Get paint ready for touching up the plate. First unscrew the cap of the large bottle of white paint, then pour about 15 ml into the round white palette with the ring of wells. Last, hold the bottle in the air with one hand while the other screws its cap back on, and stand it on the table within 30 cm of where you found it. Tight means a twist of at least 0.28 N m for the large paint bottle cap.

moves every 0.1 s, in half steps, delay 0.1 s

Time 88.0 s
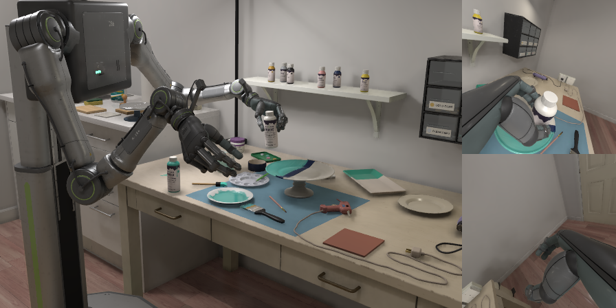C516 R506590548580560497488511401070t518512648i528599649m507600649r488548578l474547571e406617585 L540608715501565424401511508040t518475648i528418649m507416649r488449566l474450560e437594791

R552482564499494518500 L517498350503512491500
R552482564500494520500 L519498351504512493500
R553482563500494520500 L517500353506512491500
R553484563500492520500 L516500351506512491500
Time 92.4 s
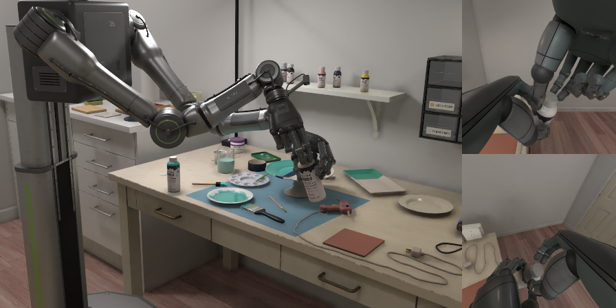C516 R552598586534594504501504400042t518524648i528583649m507584649r488548578l474547571e454583605 L557612587491573433415529543040t518475648i528418649m507416649r488449566l474450560e470590682

Rt499504500i500494500m500495500
Rt499504500i500494500m500495500
Rt500504500i500494500m500495500
Rt500505500i500494500m500495500
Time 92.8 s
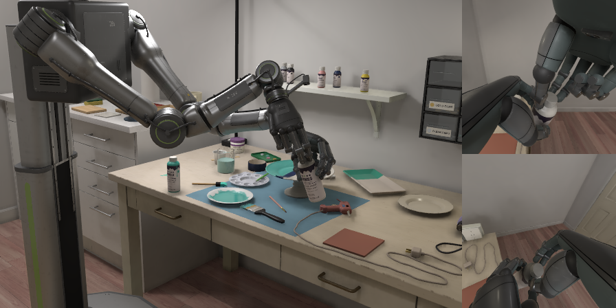C516 R552598586534594504501504400030t518529648i528575650m507578649r488548578l474547571e454583605 L557612587491573433415529543040t518475648i528418649m507416649r488449566l474450560e470590682

Rt500505500i500494500m500495500
Rt500501500i500499500m500495500
Rt501509498i499495498m500496498 Lt504458485m499522491
Rt502525492i498488495m500490495r500500497l501500497
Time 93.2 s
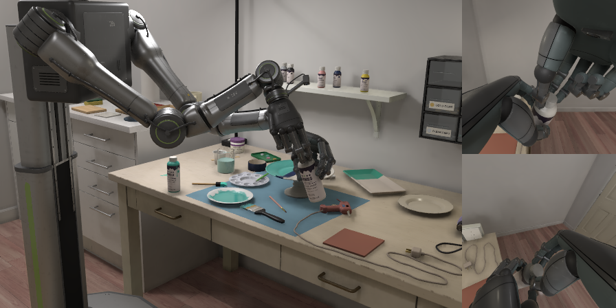C516 R552597585534594504501504400025t518530649i528572650m507574650r488548578l474547571e454583605 L557612587491573433415529543040t517475648i528418649m507416649r488449566l474450560e470590682

Rt504538486i497481493m499484492
Rt503530490i497485495m499487494r500500496l501501497
Rt502530489i497484494m499485493r500500497l501501497
R499496501499496501500t502531489r500500497
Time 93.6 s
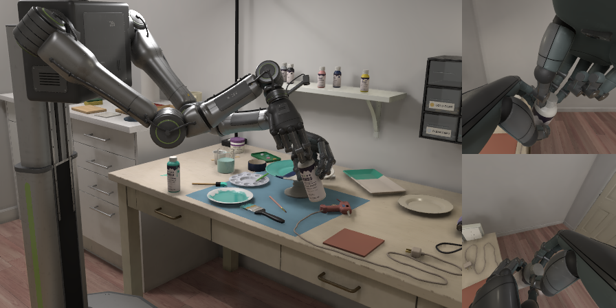C516 R552598585534594504501504400021t518534648i528571649m507574649r488548575l475547568e454583605 L557612587491573433415529543040t518475648i528418649m507416649r488449566l474450560e470590682

R497496503492476500500i497483494r500500497l500500497
R497496503483454497500r500501497l500500497
R497498503474428495500
R497496503469410495500t503536485i496481492m499482491r500501497l500501497
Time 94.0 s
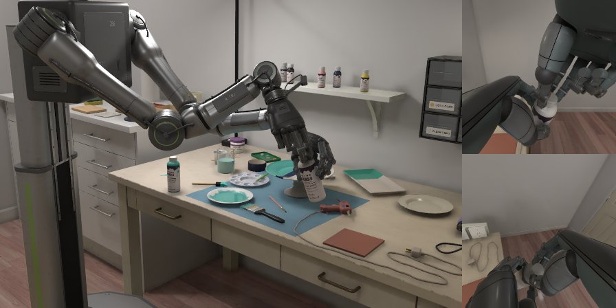C516 R552597586534594504518498402021t518534648i528571650m507574649r488548571l475548564e450588606 L558612587491573433415529543040t518476648i528418649m507417649r488449566l474450560e470590682

R496496504465400494500t504540483i496479491m499480490r500501497
R497496503462396494500t505541483
R496498501462396494500r499501498l500501499
R496498501463396492500r499502499
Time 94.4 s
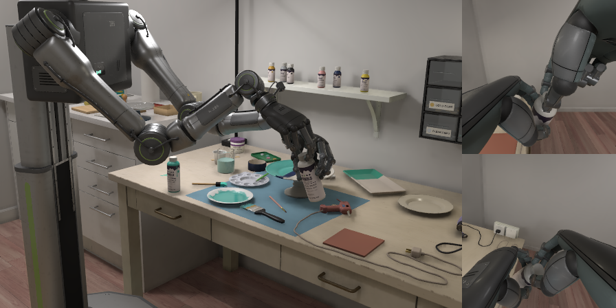C516 R552597586533594504570479432020t518534648i528570649m507574649r489549568l474549561e440597600 L557612587491573433415529543040t518475648i528418649m507417649r488449566l474450560e470590682

R494498503465396494500r499502499 L499496501
R494498503465396494500
R494496503466398495500
R494496503467400494500
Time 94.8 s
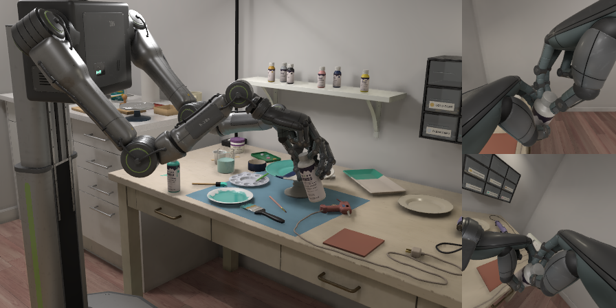C516 R552597587533594503594467492020t518534648i529570649m507574649r488551567l474550561e437599584 L558612587491573433415529543040t518476648i528418649m507417649r488449566l474450560e470590682

R494496503469400495500
R493496502469402495500
R494496500467402496500
R494496500467402496500
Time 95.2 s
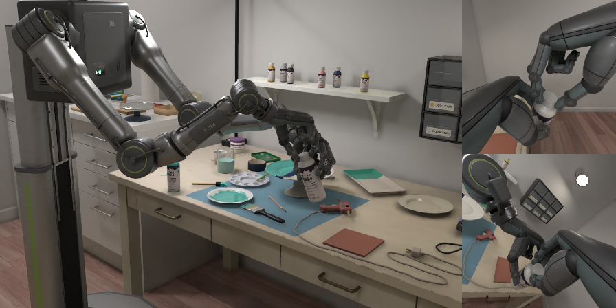C516 R551597587534594503579470553020t518534648i529570649m507574649r488551567l474550561e441592569 L558612587491573433415529543040t518476648i528418649m507417649r488449566l474450560e470590682

R494496500467402496500 L497496503
R494496500467402496500
R496496501467400496500
R496496501466400498500
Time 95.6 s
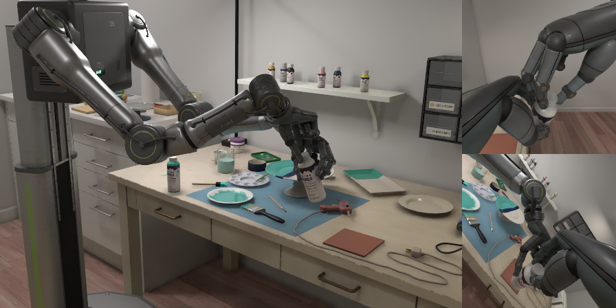C516 R551598586534594503534485593020t518534648i529570649m507574649r488551567l474550561e452578564 L558612587491573433415529543040t518476648i528418649m507417649r488449566l474450560e470590682

R494496503465400496500
R494494503467408496500
R494494503472418498500
R494494503480446500500
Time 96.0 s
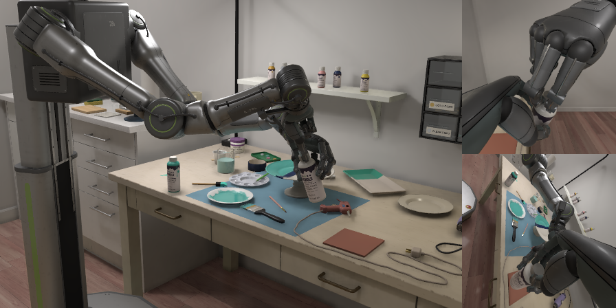C516 R551598586535594504476505597020t518534648i529570649m507574649r488551567l474550561e464562568 L558612587491573433414529543040t518475648i528418649m507417649r488449566l474450560e470590682

R494496503490472502500
hold
hold
hold
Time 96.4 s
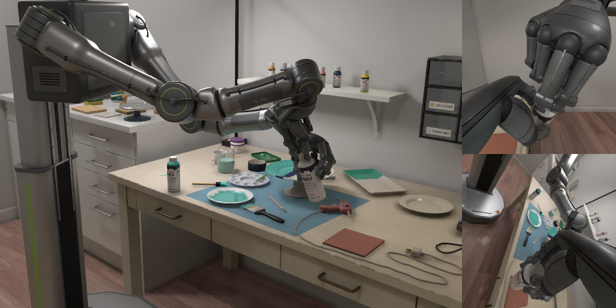C516 R551597586534594504459511591020t518534648i529570649m507574649r488551567l474550561e466558569 L558612587491573433415529543040t518476648i528418649m507417649r488449566l474450560e470590682

R494496503
hold
Rt502524493i498488496m500489496
Rt500502500i500499500m500499500
Rt500499500i500501500m500501500
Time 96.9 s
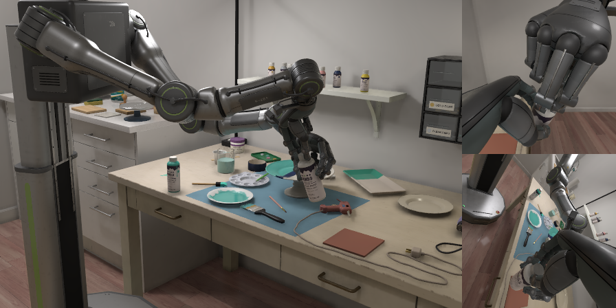C516 R551597586534594504459511591021t518534648i529570649m507574649r488551567l474550561e466558569 L558612587491573433415529543040t518476648i528418649m507417649r488449566l474450560e470590682

hold
Rt500501499i499501499m500501499
Rt500500499
Rt501497500i500504500m500504500
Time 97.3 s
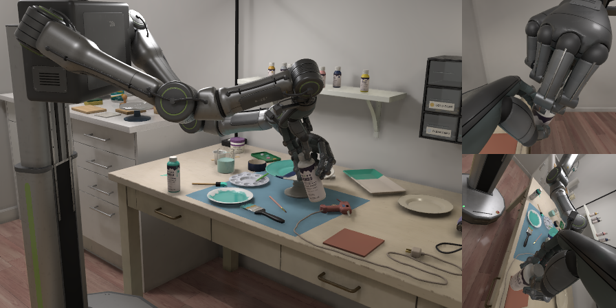C516 R550597586534594504459511591026t517531648i528572649m507576649r488551567l474550561e466558569 L558612587491573433415529543040t518476648i528418649m507417649r488449566l474450560e470590682

Rt501494500i500512500m500508500r500499502l501498503
Rt501492500i500514500m500510500r500497508l501497504
Rt500495500r500499506l501498506
Rt500499500r500499503
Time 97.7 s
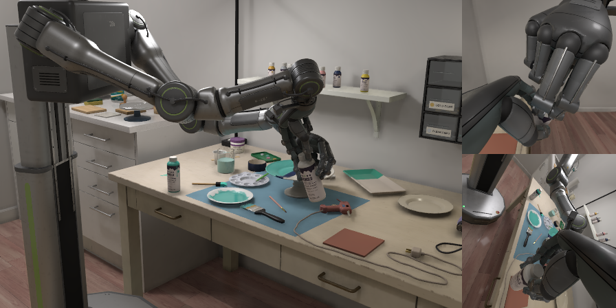C516 R550597586534594504459510591044t518523648i528586649m507585649r488549573l474547565e466558569 L558612587491573433415529543040t518476648i528418649m507417649r488449566l474450560e470590682

Rr500500502
R499496501503510500500r500500502l500500502
R501496501510530501500r500500502l500500502
R503496500520554502500r500500502l500500502
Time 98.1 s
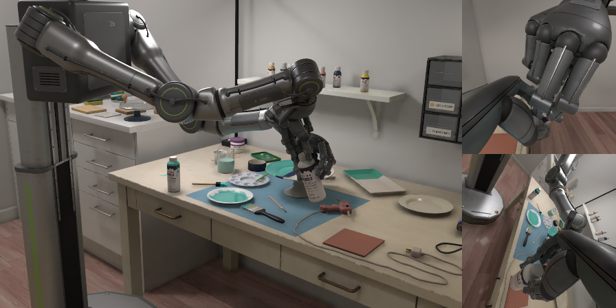C516 R551597586534594504465509593045t518524648i528587649m507586649r488549575l474547568e465559569 L558612587491573433415529543040t518476648i528418649m507417649r488449566l474450560e470590682

R500498500528576502500r500500502l501500502
R497498500533590504500r500500502
R496498501535596504500l501500501
R494498503537600502500r500499501
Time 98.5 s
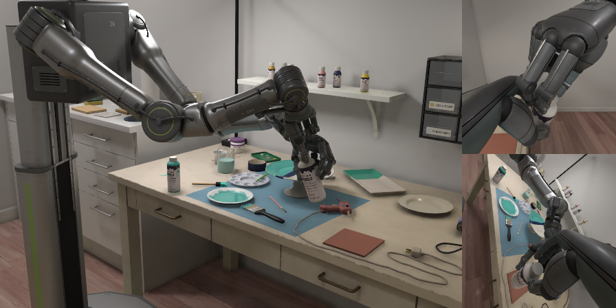C516 R551597586533594504515491598045t518524648i528587649m507586649r488549578l475547570e455574564 L558612587491573433415529543040t518476648i528418649m507417649r488449566l474450560e470590682

R496498504537600502500r500499501
R496498504537600502500
R499498504537598502500
R497498503534598502500
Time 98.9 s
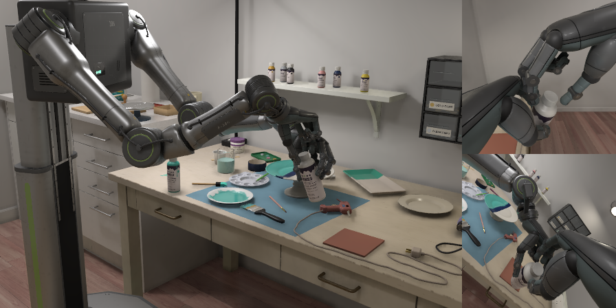C516 R551597586533594505569473568045t518524648i528587649m507586649r488548578l475547571e443590566 L557612587491573433415529543040t518476648i528418649m507417649r488449566l474450560e470590682

R499498504534598502500
R497496503534598502500
R497498503534598502500
R497498503533598504500
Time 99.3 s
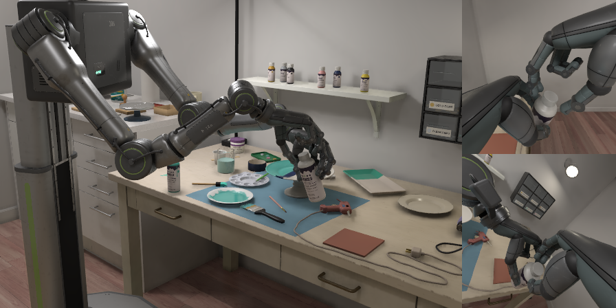C516 R551597586533594506594466511045t518524648i528587649m507586649r488548578l475547571e437599579 L558612587491573433415529543040t518476648i528418649m507417649r488449566l474450560e470590682

R499498504533600504500
R499498504534600505500
R497498503534602505500
R499496501533602506500
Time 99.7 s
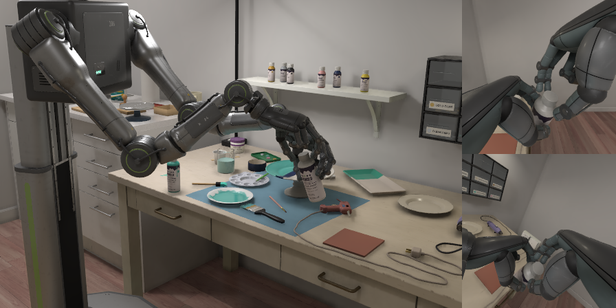C516 R551597586534594507582474449045t518524648i528587649m507586649r488548578l475547571e438599596 L558612587491573433415529543040t518476648i528418649m507417649r488449566l474450560e470590682

R497496503533604506500
R497496503531600505500
R497496503528590505500
R496496501521570504500
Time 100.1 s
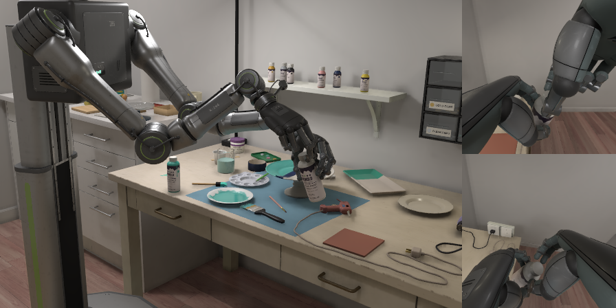C516 R551597586535594506538492408045t518524648i528587649m507586649r488548578l475547571e446592606 L558612587491573433415529543040t518476648i528418649m507417649r488449566l474450560e470590682

R496494501513540504500
R496496501504518504500
hold
R497498500
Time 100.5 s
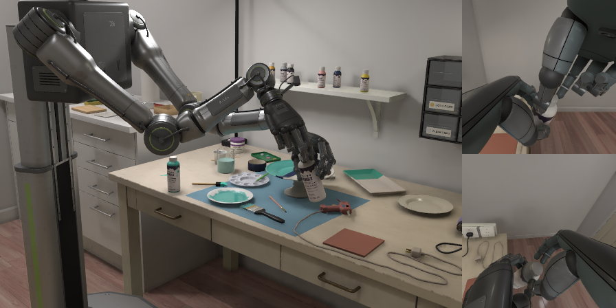C516 R551597586534594505520497402045t518524648i528587649m507586649r488548578l475547571e450587607 L558612587491573433415529543040t518476648i528418649m507417649r488449566l474450560e470590682

hold
Rt500502500i500498500m500498500
R500498500t500505500i500496500m500496500
Ri500496500m500496500
Rt500504500i500496500m500496500
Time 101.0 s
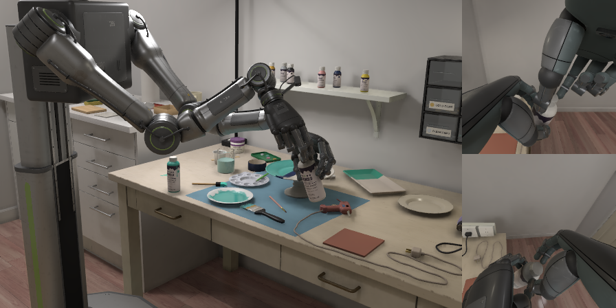C516 R551597586534594504520497402039t518527648i528584649m507584649r488548578l475547571e450587606 L558612587491573433415529543040t518476648i528418649m507417649r488449566l474450560e470590682

Rt500503500i500496500m500496500
Rt500503500i500496500m500496500
Rt500504500i500496500m500496500
Ri500496500m500496500
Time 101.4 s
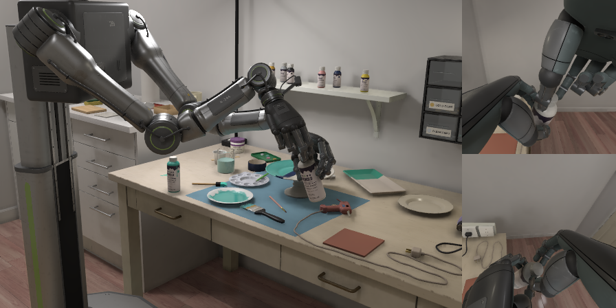C516 R551597586534594504520497402030t518531648i528579649m507579649r488548578l475547571e450587606 L558612587491573433415529543040t518476648i528418649m507417649r488449566l474450560e470590682

Rt499504500i500496500m500496500
Rt499504500i500496500m500496500
Rt500499500i500495500m500501500
Rt500505499i499498499m500498499
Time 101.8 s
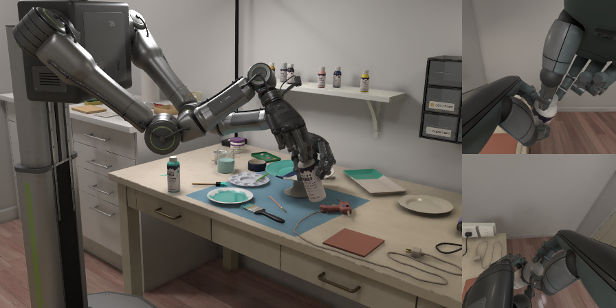C516 R551597586534594504520497402025t518533648i529575649m507576649r488548578l475547571e450587606 L558612587491573433415529543040t518476648i528418649m507417649r488449566l474450560e470590682

Rt502521494i498492497m500491496r500500498l500500498
Rt503532489i498487495m500486494r500500496l500500497
Rt503529489l501500497
Ri498486495m499486494r500500497l501501497
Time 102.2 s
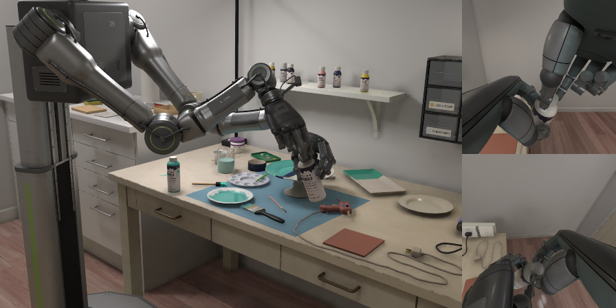C516 R551597586534594504520497402021t518536647i529575649m508575649r488548575l475547568e450587606 L558612587491573433415529543040t518475648i528418649m507417649r488449566l474450560e470590682

Rt503528490r500500497l501501497
Rr500500497l501501497
R497498500499492499500r500501497l500501497
R497498500490472499500r500501497
